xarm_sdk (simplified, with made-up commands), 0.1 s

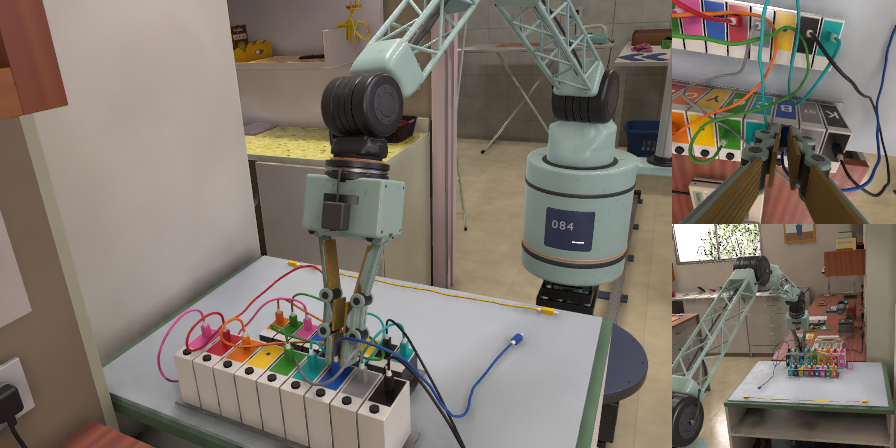R 1114 -175 136, 35 2 -94, -1 100 2, 10. Base. Camera 1692 170 597, -80 -47 -38, -48 87 -7
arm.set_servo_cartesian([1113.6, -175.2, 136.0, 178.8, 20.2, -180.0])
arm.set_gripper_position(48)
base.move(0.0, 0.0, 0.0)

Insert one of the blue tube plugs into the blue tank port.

arm.set_servo_cartesian([1112.9, -175.9, 137.0, 179.2, 20.5, -179.9])
arm.set_gripper_position(98)
